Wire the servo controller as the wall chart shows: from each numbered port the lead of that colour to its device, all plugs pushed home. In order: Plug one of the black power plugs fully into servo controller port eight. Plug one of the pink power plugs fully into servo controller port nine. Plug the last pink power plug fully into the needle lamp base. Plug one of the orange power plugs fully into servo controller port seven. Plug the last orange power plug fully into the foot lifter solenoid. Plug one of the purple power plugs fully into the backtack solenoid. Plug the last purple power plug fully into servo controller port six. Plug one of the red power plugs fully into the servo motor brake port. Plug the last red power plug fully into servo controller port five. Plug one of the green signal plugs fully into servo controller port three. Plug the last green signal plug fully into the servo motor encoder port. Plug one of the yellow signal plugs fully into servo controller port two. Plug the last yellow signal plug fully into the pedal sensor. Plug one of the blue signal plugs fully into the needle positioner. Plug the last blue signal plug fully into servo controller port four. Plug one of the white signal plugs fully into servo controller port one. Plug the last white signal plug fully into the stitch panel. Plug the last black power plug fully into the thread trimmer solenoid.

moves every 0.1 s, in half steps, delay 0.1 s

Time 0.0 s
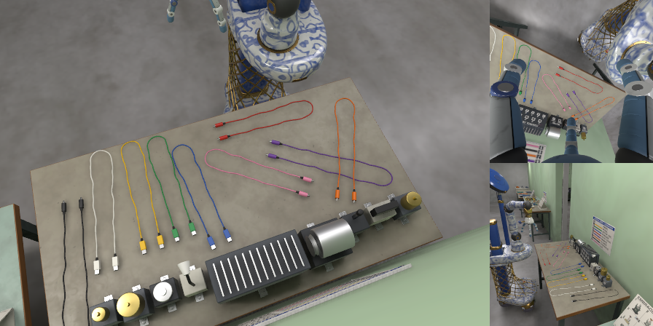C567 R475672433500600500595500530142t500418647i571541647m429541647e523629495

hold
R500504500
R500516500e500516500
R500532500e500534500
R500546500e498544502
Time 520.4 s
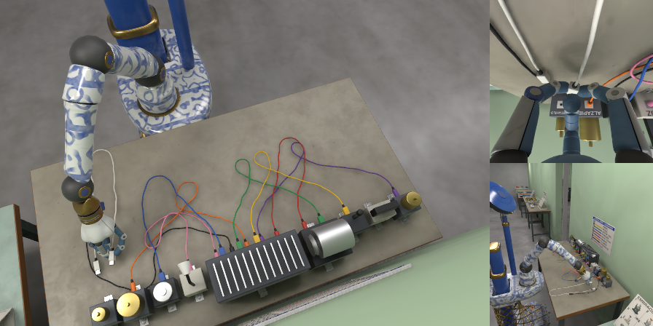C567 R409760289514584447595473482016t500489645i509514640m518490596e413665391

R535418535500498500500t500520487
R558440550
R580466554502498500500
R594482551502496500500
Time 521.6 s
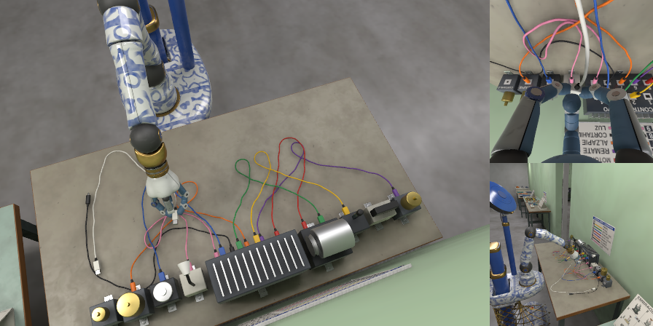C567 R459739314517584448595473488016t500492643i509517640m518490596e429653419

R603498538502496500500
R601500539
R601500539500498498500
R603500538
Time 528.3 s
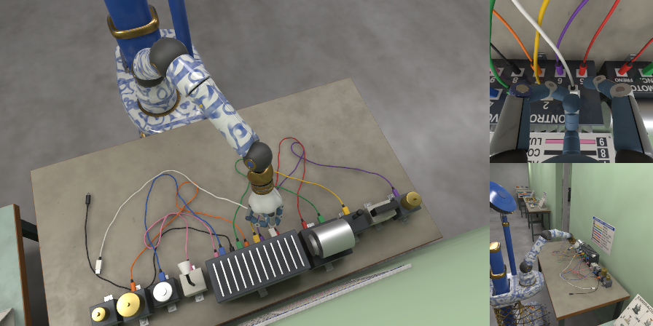C567 R525748307519584449596473491025t500488627i524515646m518490596e457671393

R500498500
hold
hold
hold
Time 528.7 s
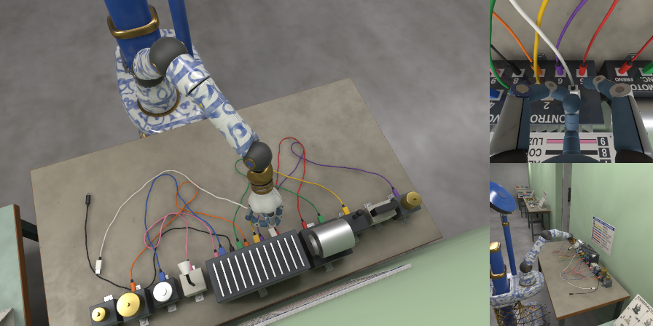C567 R525748307519584449596473490025t500488627i524515646m518490596e457670393

Rt500519495i488492501
Rt500514508i484490497
Rt500504512i482489495
Rt500495512i484490493
Rt500494509i481489491
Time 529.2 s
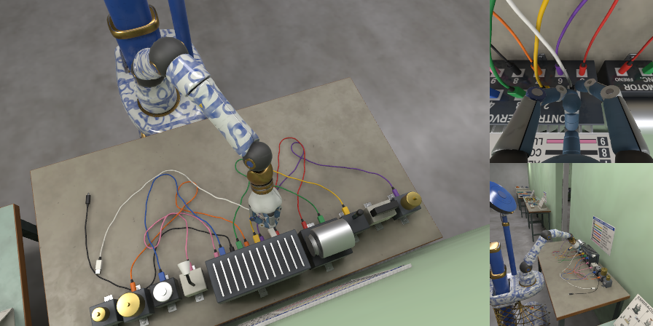C567 R525748307519584449596473490008t500501634i512507645m518490596e457670393

Rt500493508i480490489
Rt500492506
R498504494t500491504i480492487
Rt500491502
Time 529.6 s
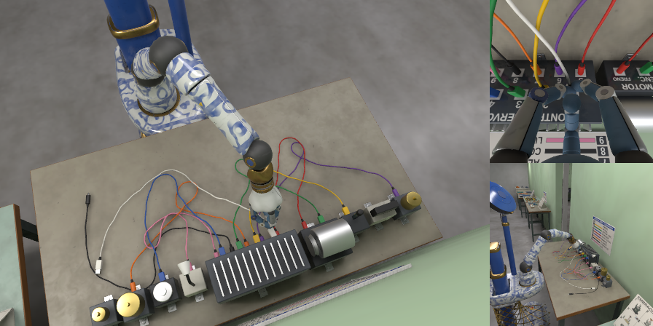C567 R525748308519584449596472490005t500499638i510503646m518490596e457670394

Rt500493499
Rt500497501i480493488
Rt500501503
Rt500502504
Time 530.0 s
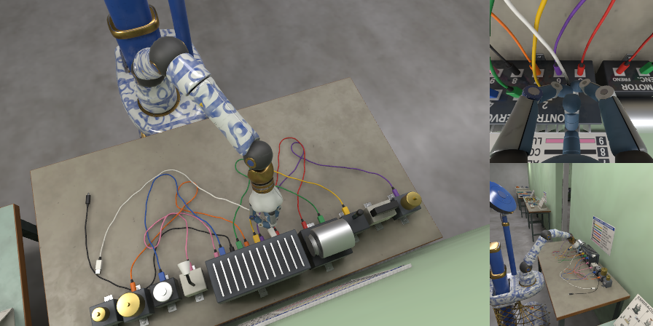C567 R525748308519584449596472490008t500494637i509501645m518490596e457670394

R499502492t500500504i481493488
R503504490t500499504
R505504486t500501501
R505506484t500503498
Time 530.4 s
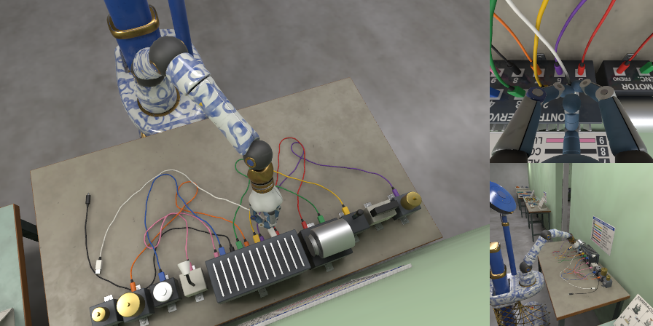C567 R525748308519584449596473490007t500497639i510503646m518490596e457670393

R506506479t500504495
R506506479t500504494
R502506480t500503496
Rt500498504
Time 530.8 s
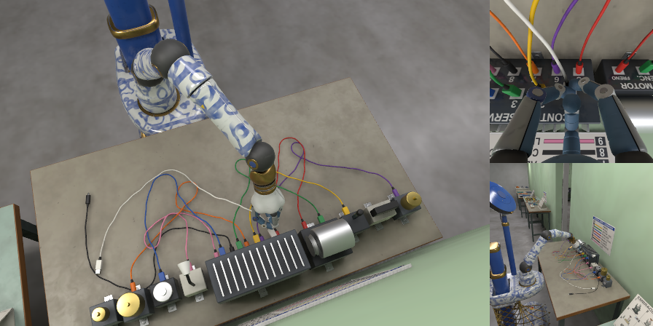C567 R527748307519584450596473490006t500500635i511497644m518490596e458672392

Rt500496507
Rt500495507
R495504482t500495506
Rt500493505
Rt500491504
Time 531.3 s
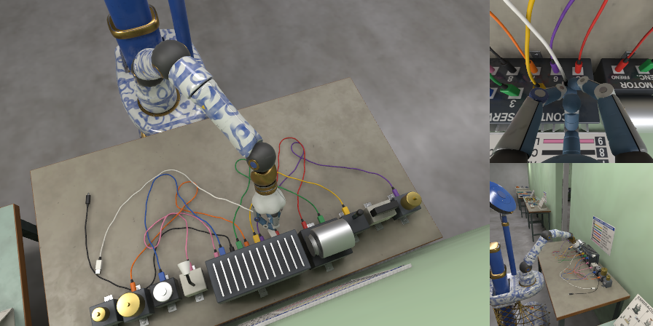C567 R527747306519584450596473490007t500501638i512496644m518490596e459672392

Rt500490502
Rt500489500
R493508481t500490500
R492510479t500496498
hold
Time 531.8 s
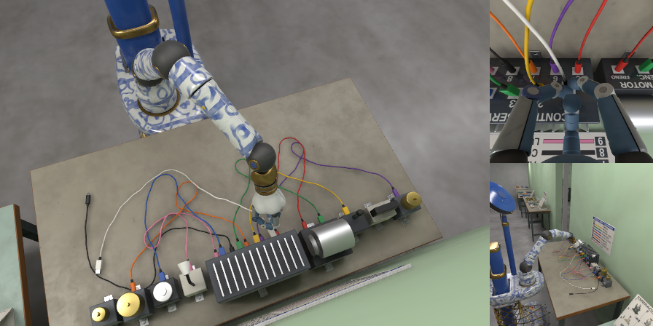C567 R527748306519584450596472490011t500493636i512495644m518490596e459672392

R492508479t500507505
Rt500506506
Rt500506506
hold
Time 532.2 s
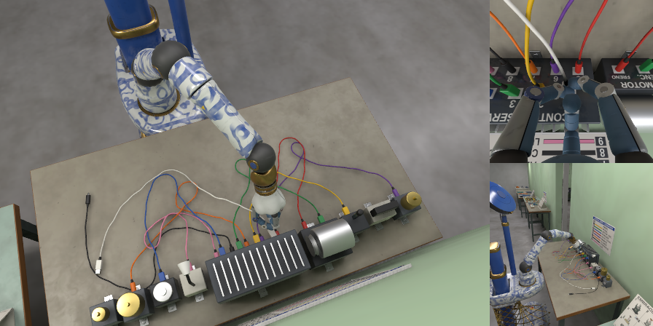C567 R527747306519584450596472490008t500499637i513496644m518490596e459672391

Rt500498503
Rt500489508i496502497
Rt500476507i511508499
Rt500481503i507515499
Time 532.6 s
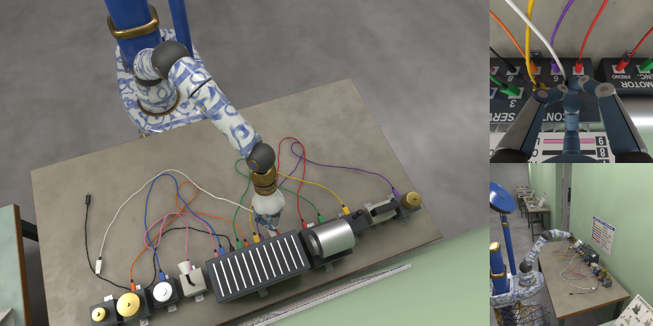C567 R527747306519584450596472490009t500502639i514496644m518490596e458672391

Rt500482502i503521498
R497514492500500502500t500482501i502524497
Rt500483500i512511501
Rt500483499i511498503
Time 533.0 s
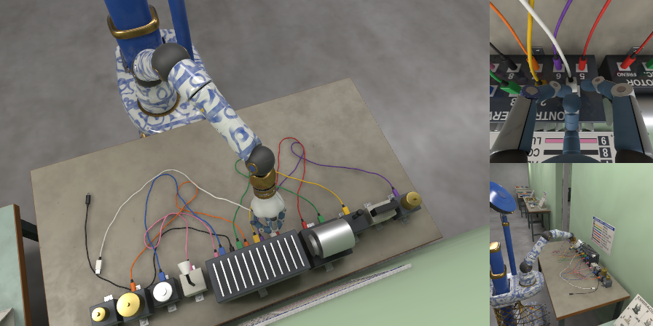C567 R526747304519584449596473490022t500491635i521517642m518490596e459673391

Rt500479502i508492503
Rt500496504i501495502
R500498502t500506505i498500502
Rt500510504i497502502
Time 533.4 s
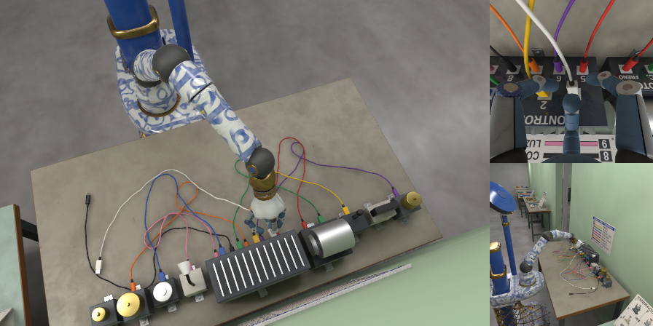C567 R526749303518584449596473490041t500470637i533515645m518490596e459673390

hold
Rt500503501
R500498500
R498494504t500500501
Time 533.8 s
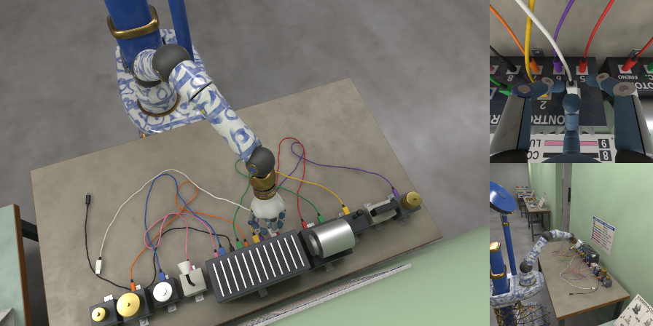C567 R526749304518584449596473490034t500480641i530517647m518490596e459673391

R497486508
R494474521
R488466533
R482462550
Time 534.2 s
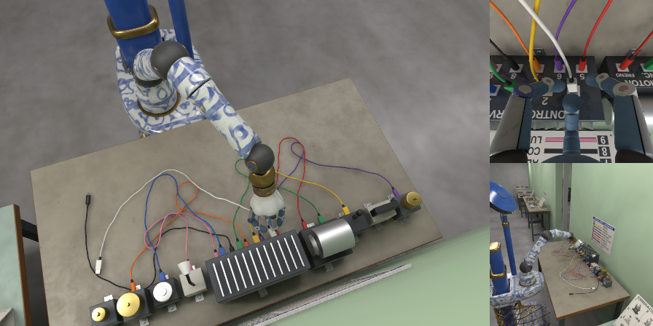C567 R526746306518584449596473490034t500480642i530517647m518490596e458671393

R478462560
R478470560
R480480554
R487490537
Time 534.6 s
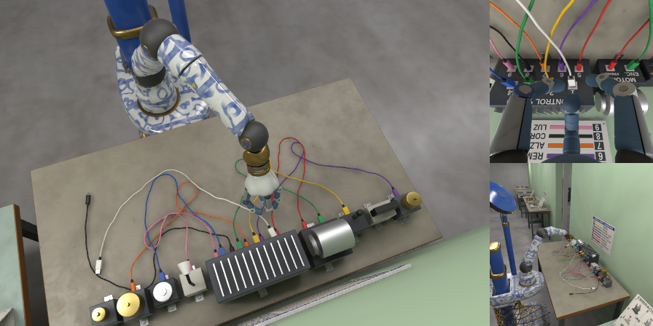C567 R522739316519584449596473490034t500480642i530517647m518490596e452663402

R492496521
R497500508
hold
R500500500
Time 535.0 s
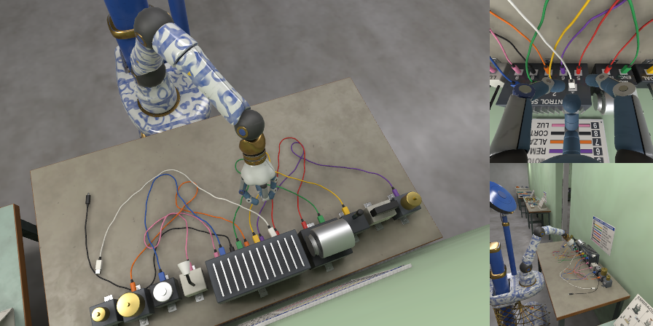C567 R519737323519584449596473490034t500480642i530517647m518490596e449661407

hold
R502502496
R508506479
R515512461
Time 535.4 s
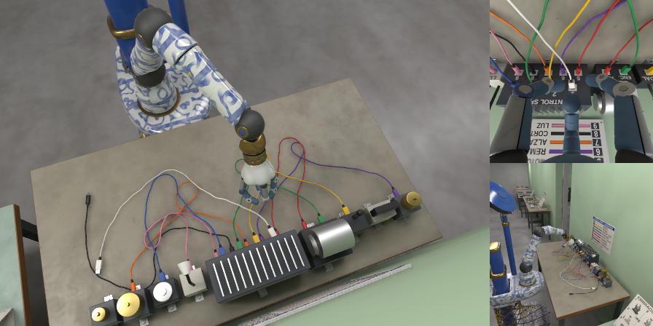C567 R519737322518584449596473490034t500480642i530517647m518490596e449661406

R518520452
R519526454
R515530459
R511532465
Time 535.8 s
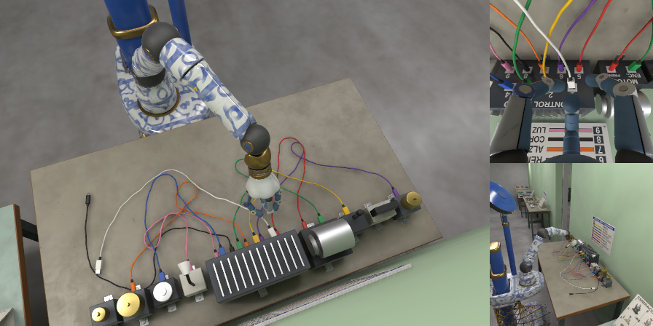C567 R523741314518584450596473490034t500480642i530517647m518490596e454666399

R506526477
R505518486
R502510494
R500504498
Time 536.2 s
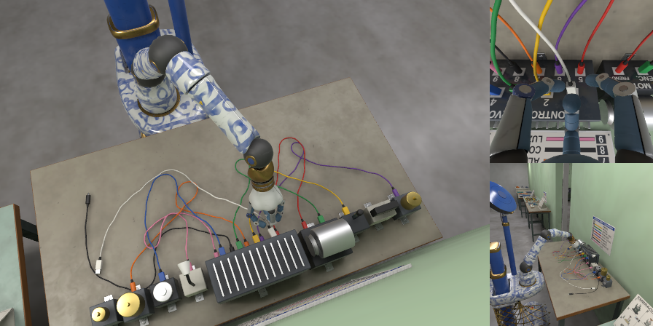C567 R525747308518584450596473490034t500480642i530517647m518490596e457670394

hold
hold
hold
R496504498
R492508499
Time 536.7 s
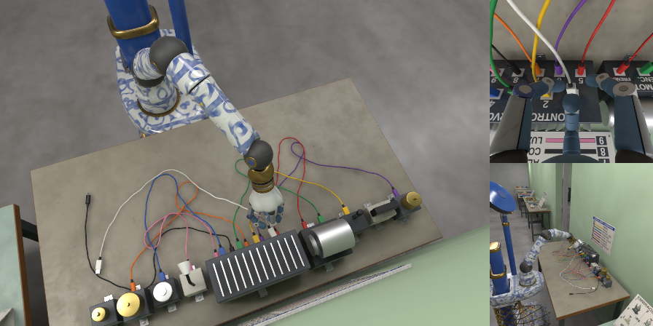C567 R525747308518584449596473490034t500480642i530517647m518490596e457670394

R494506498
hold
hold
Rt500516500i486492501
